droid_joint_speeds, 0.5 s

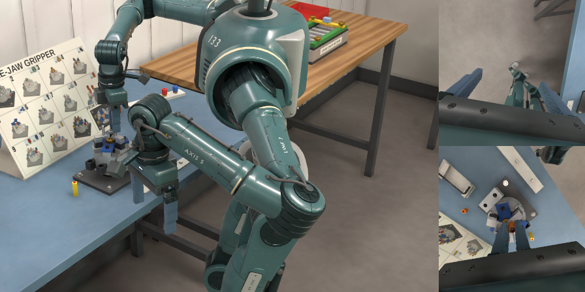R joints 92 32 -100 114 -92 82 -122, 381 -85 160, -1 -1 -100, -42 91 -1, 13. L joints -44 65 64 135 90 -115 61, 232 420 238, -1 -1 -100, 58 -82 0, 110. Torso joints 483. Base. Camera 128 1432 945, -2 -87 -48, -100 0 3

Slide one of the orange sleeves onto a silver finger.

[-0.04, -0.01, -0.03, -0.02, -0.05, -0.03, 0.00, 0.91, 0.00, 0.00, 0.00, 0.00, 0.00, 0.00, 0.00, 0.00, 0.000, 0.000, 0.000, 0.000]
